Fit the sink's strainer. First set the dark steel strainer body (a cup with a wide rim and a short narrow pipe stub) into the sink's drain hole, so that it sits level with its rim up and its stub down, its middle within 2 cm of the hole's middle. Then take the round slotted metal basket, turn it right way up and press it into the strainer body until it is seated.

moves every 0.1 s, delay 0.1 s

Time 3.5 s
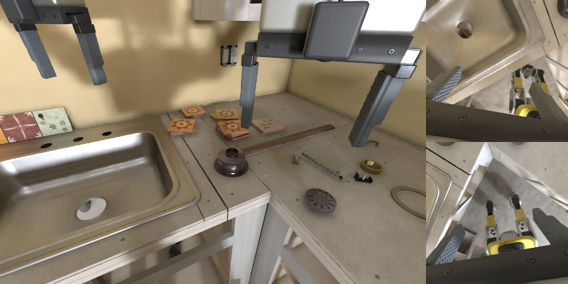C533 R523530297500600500594500466110e582488257 L437525332500600500594500466110e397489276

hold
R500502503501500500500
R499506507502499500500
R498513514504497499500
R497520521506496499500
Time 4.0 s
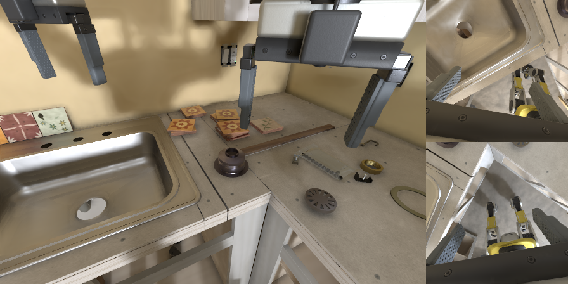C533 R523533300500600503595501468110e582489258 L437524332500600500594500466110e397489276

R495527529508494499500
R494533536510493499500
R494536541512493498500
R493537542513493498500e491514515
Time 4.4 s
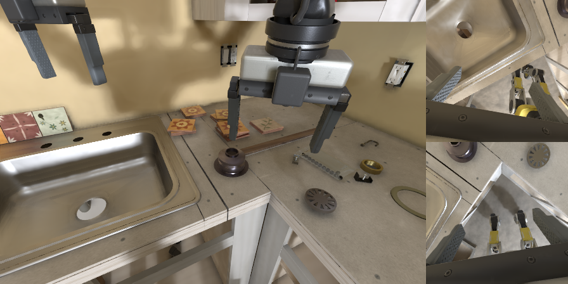C533 R521544312501599514597502476110e580493263 L437525332500600500594500466110e397489276

R493536541512493498500e491514514
R493535539512492498500e491516514
R494535540512492499500e491518514
R494535540512493499500e490520515
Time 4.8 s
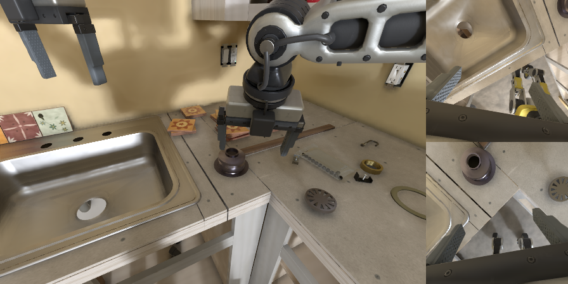C533 R518560329502595531599502487110e576499270 L437524332500600500594500466110e397489276

R493535541512493499500
R493536541513492498500
R494533538512493498500
R494528532510494499500
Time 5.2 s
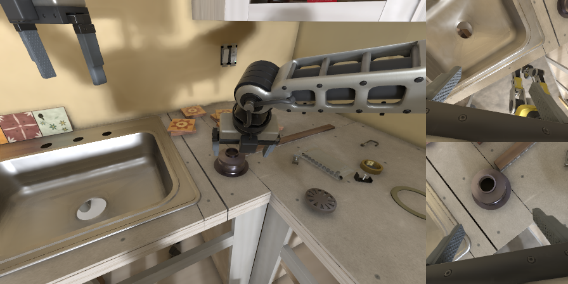C533 R515575346500588547600501499110e571509276 L437525332500600500594500466110e397489276

R495520524508496500500
R497513516505497500500
R499507509503498500500
hold
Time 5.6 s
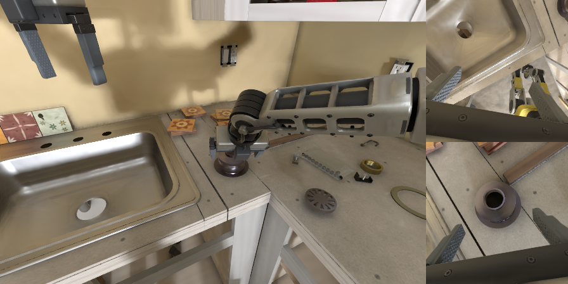C533 R513583355497584555600500505110e567516279 L437525332500600500594500466110e397489276

hold
R500500500
R500503503
R500506507
R500512511
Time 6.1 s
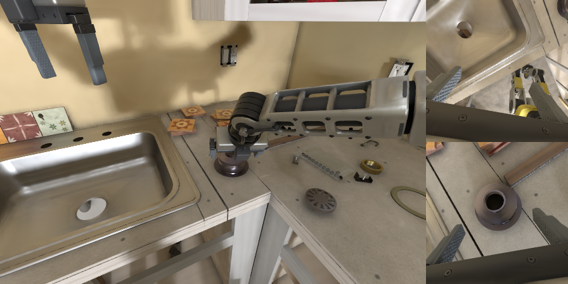C533 R513583356497583556600500505110e567517280 L437524332500600500594500466110e397489276

R499516515
R499519517
R500520517
R500519514
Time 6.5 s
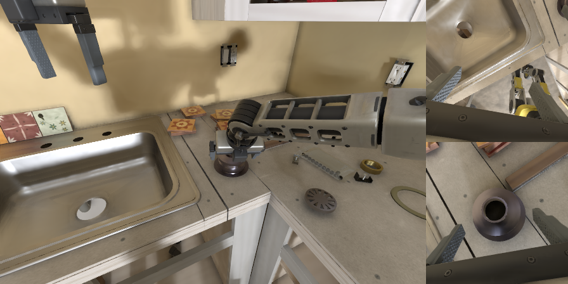C533 R513590362497583555600500505110e563523282 L437525332500600500594500466110e397489276

R499517511
R500512508
R500507505
R500503503
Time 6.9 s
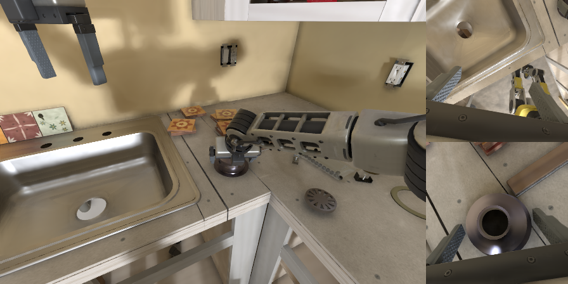C533 R513597367497583555600500505110e559530283 L437525332500600500594500466110e397489276

hold
hold
R500500500500501499460
R500500500500501499460
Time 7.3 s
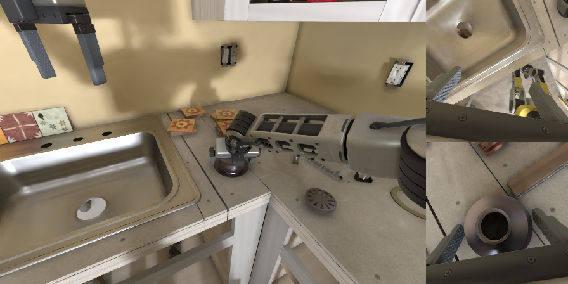C533 R513598368497583555600500505110e558531284 L437525332500600500594500466110e397489276

R500500500500500500463
hold
hold
hold
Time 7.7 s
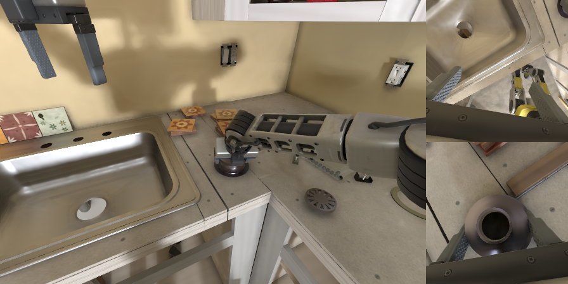C533 R513598368498583555600500505082e558531284 L437525332500600500594500466110e397489276

R500494500 L501501500500500499460
R500487500 L502501500500500498460
R499477499500500502500 L503502499500500495460
R498469498500501503500 L505503499500499492463
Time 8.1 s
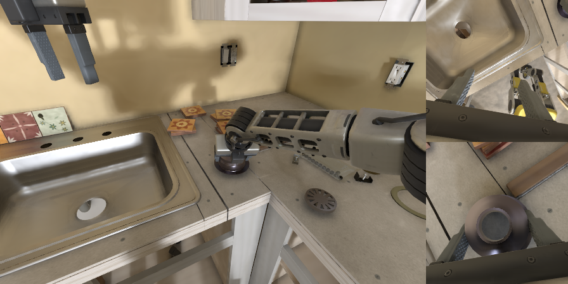C533 R512593367497583555600501505082e559528283 L438525332503600500594497466061e396490276

R498468497498501506500 L507505499500499490500
R496472495497502510500 L509507499501499488500
R495479493496503513500 L511508499501499485500
R494483492495503516500 L511508499500499484500
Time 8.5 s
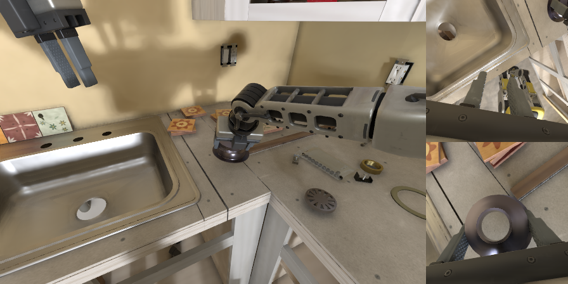C533 R511581365487584552599514501082e564524282 L442528332521598501593480468034e390497275

R493486491495503517500 L512508499500499483500
R493487491495504518500 L513508499500499482500
R493486491494504518500 L513508499501498481500
R493486491494503518500 L513509499501498481500
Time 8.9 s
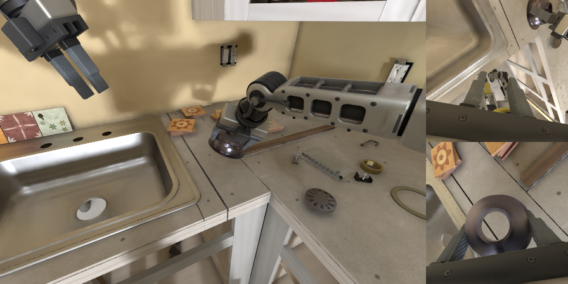C533 R508576362471583548593536495082e570524281 L446531331542591502586460469034e385505275

R493486491495503517500 L513508499500499481500
R493486491495504517500 L513508500500499481500
R493485491495504517500 L515507501500499482500
R493485491494503518500 L517508503500499482500
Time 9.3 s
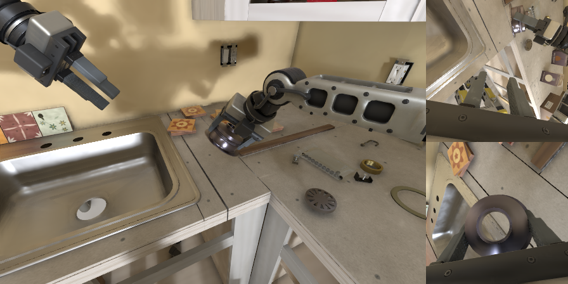C533 R505569358451576543579560485082e578528278 L453535331568573504571436470034e379525275

R494485491494503518500 L519508504501498482500
R495485492495504518500 L520509506501498482500
R493485492495504517500e513506494 L522509508501499481500
R494484492495503517500 L524510510500499481500
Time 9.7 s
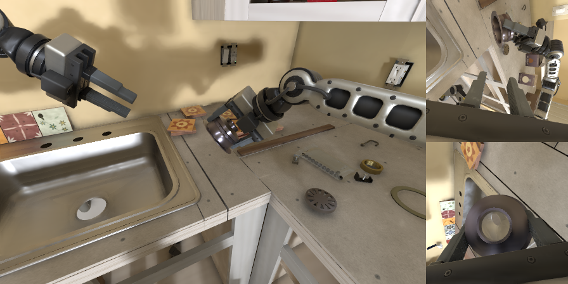C533 R503564354436565540562575477082e583531277 L460538333583555506554421471034e378537276

R494484492495503517500 L525509510500499481500
R494484491494504518500 L525509511501498482500e503513503
R495484491495504518500 L524509511501498482500e505522505
R495484492495503518500 L523509511500498483500e510536508
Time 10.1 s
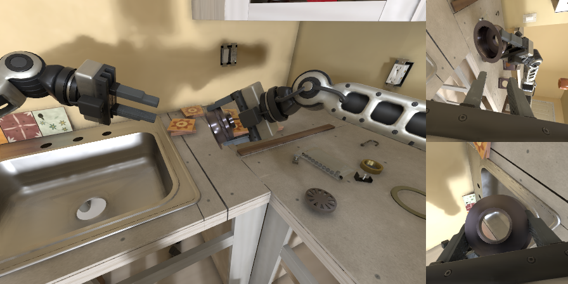C533 R500557351423551539540586468082e588535274 L471542338595531508532410471034e379544276

R495485492495503517500 L521508510500499485500e515544510
R495484493495503517500 L519506508501499486500
R495485493495503516500 L515505506501499489500
R496487494496503514500 L511505505500499492500
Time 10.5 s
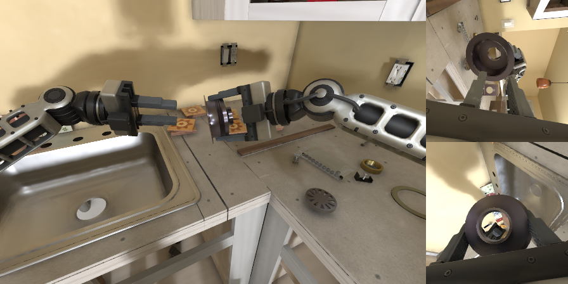C533 R498550347414531540513590459082e593542271 L480545342599508509510405471034e386562281

R497490495497502510500 L507503504500499494500
R498495497498501506500 L504502502500500496500
L502500501
R500499500
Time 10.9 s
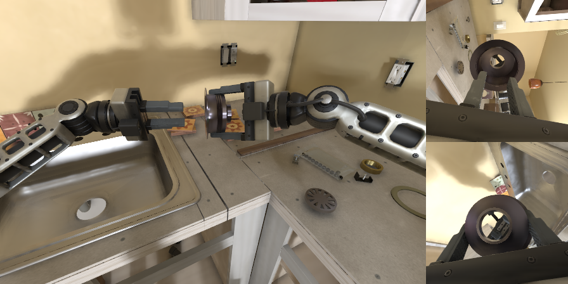C533 R497547346412524541503590456082e594544270 L482546343600501510504404471034e388567281

hold
hold
L503500500
L508500500
L515500501
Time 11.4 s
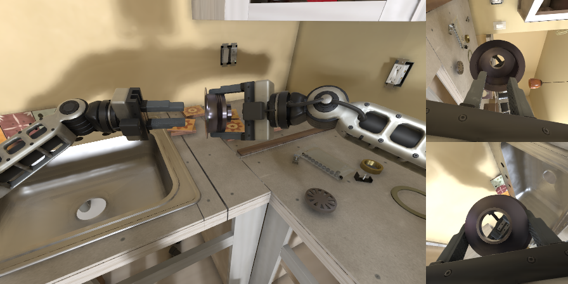C533 R497547346412524541503590456082e594544270 L483546343600501510504404471034e389567282

L521500502
L524500502
L524500502
L522500502
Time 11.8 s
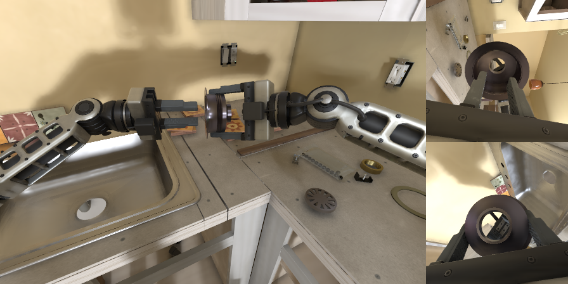C533 R497547346412524541503590456082e594544270 L491546344600501509504404471034e392568286

L518500501
L513500501
L508500501500500501534
hold
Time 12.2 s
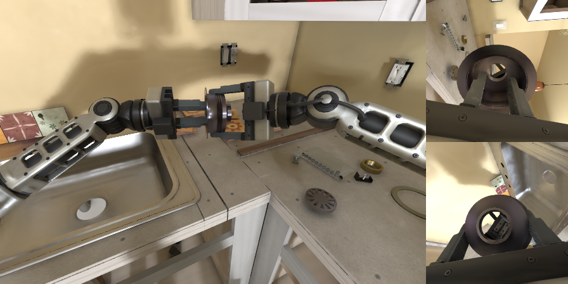C533 R497547346412524541503590456082e594544270 L499546344600501509504404471034e397570291

L501500500
R500500499
hold
hold
hold
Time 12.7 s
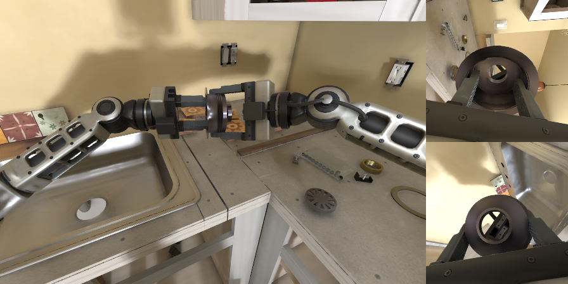C533 R497547346412524541503590456082e594544270 L500546344600502509505404471055e397570291

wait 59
R500500500500500500528
hold
L500500500
hold
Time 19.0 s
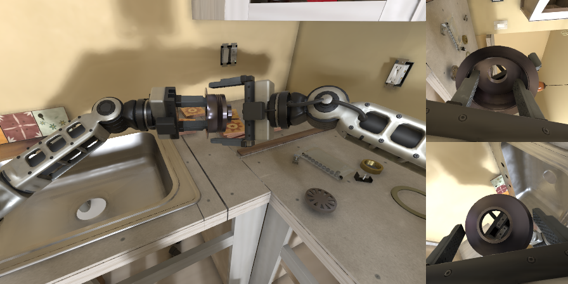C533 R497547346412524541503590456110e594544270 L500546345600502510505404471055e397570291

hold
R504499498 L495499499
R510498495500500500494 L489499499
R518497491500500498500 L480501497500500501500
R524499488499501496500 L472503496500500504500e481487485
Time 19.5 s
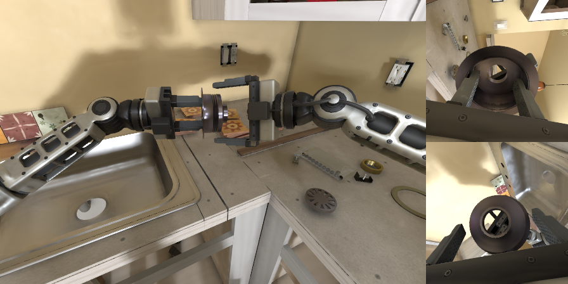C533 R500546345412524541503590456104e595544269 L497546344600502510505404471055e396569290

R527503488498502492500 L469507496501501508500e479480486
R526509488497502488500 L470510495501503512500
R523513490497503485500 L473514495501503516500
R521516491496503483500 L475516496502503518500
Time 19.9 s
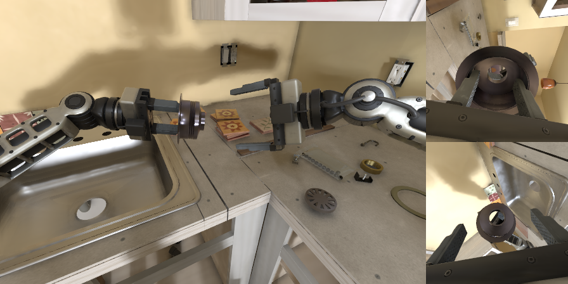C533 R511548340418537543514587453104e603538263 L484550342598516507518406470055e388562284

R520517492496504482500 L476517495502504519500
R521518492496504481500 L476517495501504519500
R521518492496504481500 L476517496501503519500
R521518491496504481500e499474495 L476517496502503518500
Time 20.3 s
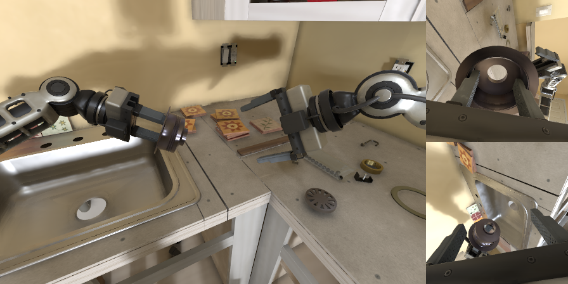C533 R520556336433559545533578447104e606527259 L474557340590543503541415467055e383552282

R521518491496504482500e498475495 L476517495502504518500
R522517491495504482500e496478497 L475516495501504519500
R522517491495504481500e495482499 L475515496501503519500
R522516491496504481500e494484500 L475515496502503519500
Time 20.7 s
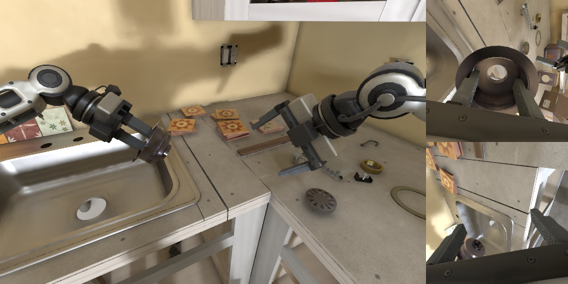C533 R529563332454577544549563440104e606518257 L463564338575566500561430462055e381546281

R522516491496504481500e492484501 L475516495502504519500
R522516491496504481500 L474516495501504519500
R522516491496504481500 L474515496501504519500
R522515490496504481500 L474514496502503519500
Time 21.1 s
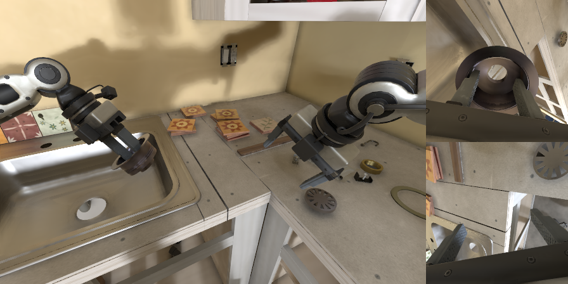C533 R539570329480589541560544434104e603511257 L452571336554584498576450457055e381544281

R521515490496504482500 L474514496502503519500
R521514491496504482500 L473514496501504519500
R522514491495504482500 L474514496501504518500
R522513491496504482500 L474514496501503518500
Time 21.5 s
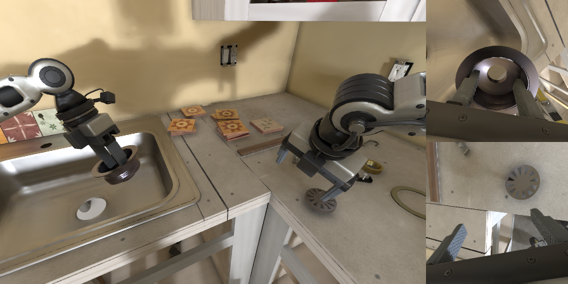C533 R549577324510593535566520427104e597506260 L440578335526597499584477451055e381543282

R521512491496503483500 L475512496501503518500
R518511491497503485500 L478510497501503516500
R514508494497503489500 L484507498501502511500
R509505496498502493500e491496504 L489504498501501507500
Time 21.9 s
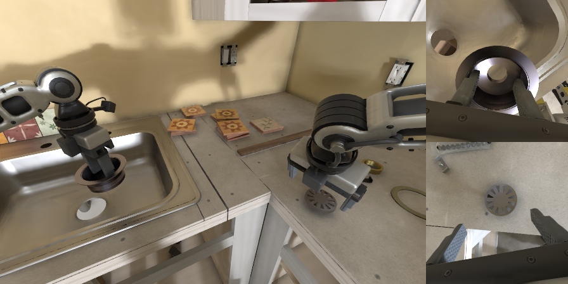C533 R556582321530590531565504424104e593504263 L431582334505600499585496448055e381543282

R504502498499501496500 L495502499500501504500
R501501499
L500500500
hold
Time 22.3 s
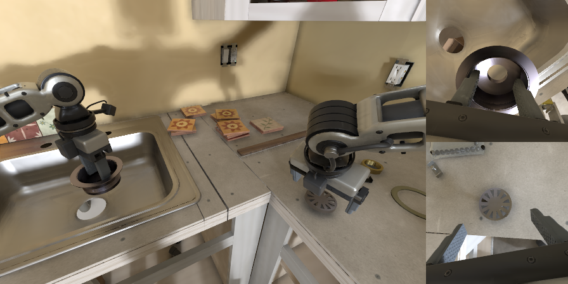C533 R558582320535589529564500423104e590503264 L429583333500600500585500447055e381543282

hold
hold
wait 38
R502503501 L496502502
R504507503 L490505505
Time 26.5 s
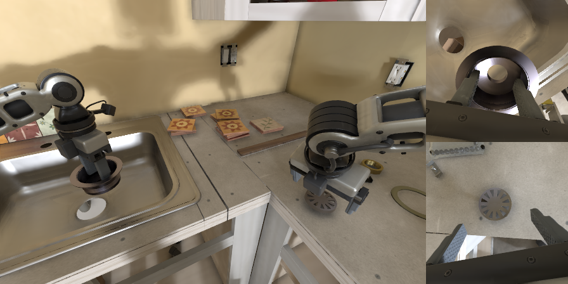C533 R558583321535589529564500423104e590504264 L429583334500600500585500447055e381543281

R507513507 L482510510
R509518510 L476514514
R510521511 L468519519
R511522510 L462523522
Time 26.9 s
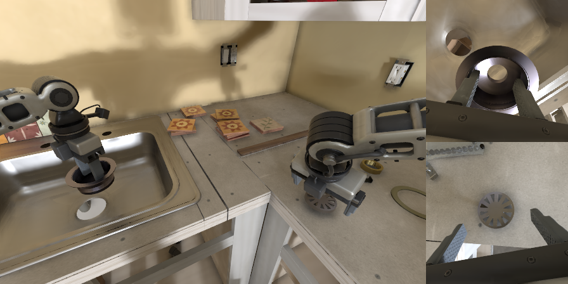C533 R561589324535589529564500423104e591507265 L421588338500600499585499447055e380541279

R509520508 L460526522
R507517506 L462528521
R505513504 L467531519
R503509503500499500460 L472535516
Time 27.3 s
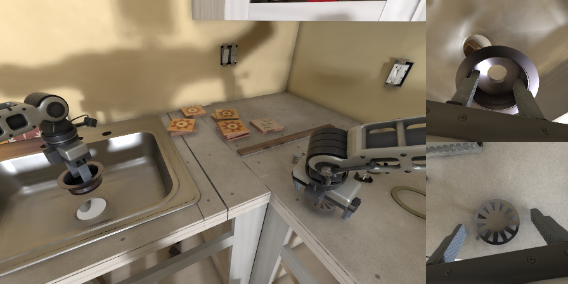C533 R565597327535589529564500423104e592512268 L404600347500600499585499447055e380542279

R502504501500499500460 L477539513
R501501500500500500460 L481542511
L487542508
L492540505
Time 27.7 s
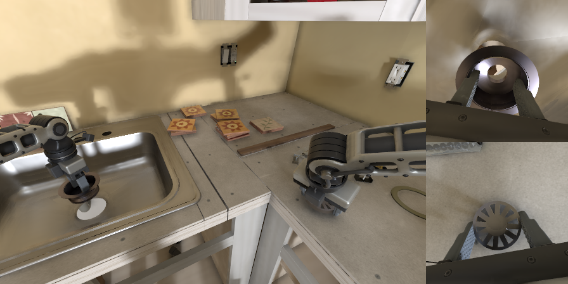C533 R565598327534589529564500423068e592514268 L395617353500600499585499447055e383550282

L496533503
L499526501
L500517500
L500511500
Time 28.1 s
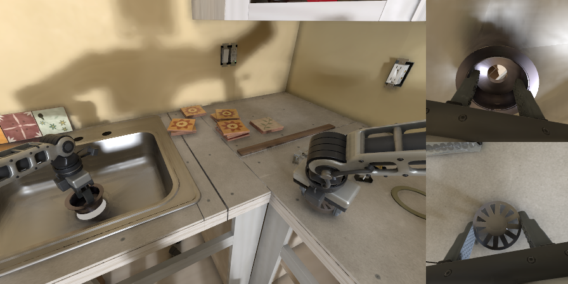C533 R565598327535589529564500423068e592514268 L393630353500600499585499447055e386558284

hold
L500501500
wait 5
L500500500
L501502500
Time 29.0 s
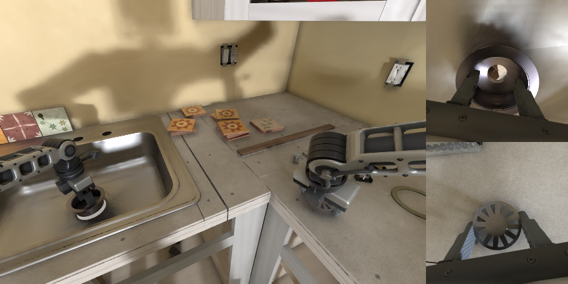C533 R565598327535589529564500423068e592514268 L393632354500600499585500447055e387559284

L501505500
L500506500
L500505500
L501505501
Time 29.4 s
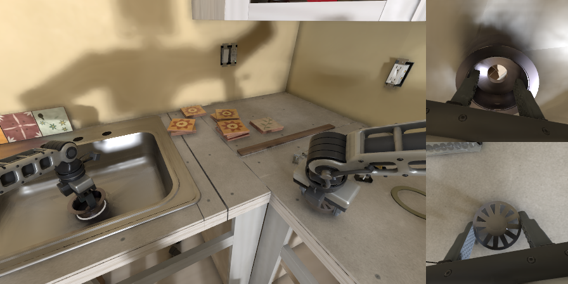C533 R565598327535589529564500423068e592514268 L393634354500600499585500447055e387560285

L500505501
L500505500
L500505500
L500506500
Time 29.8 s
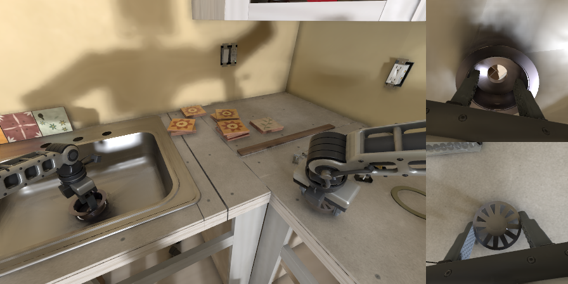C533 R565598327535589529564500423068e592514268 L393637354500600499585500447055e388562285

L500505500
L500505500
L500505500
L500505500
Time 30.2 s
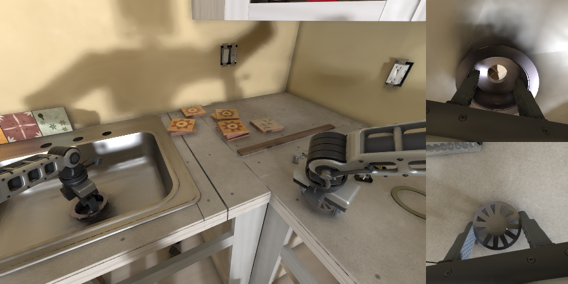C533 R565598327535589529564500423068e592514268 L393640354500600499585499447055e389563285

L500505500
L500505500
L500505500
L500505500
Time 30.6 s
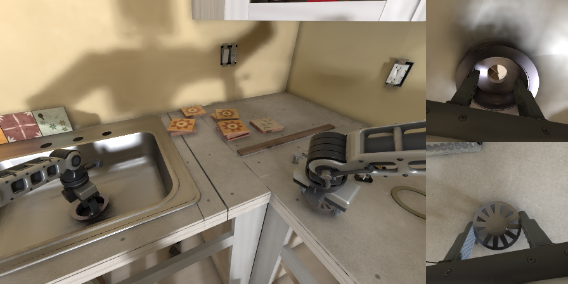C533 R565598327535589529564500423068e592514268 L393642354500600499585500447055e390564286

L500505500
L500505500
L501505500
L501507499
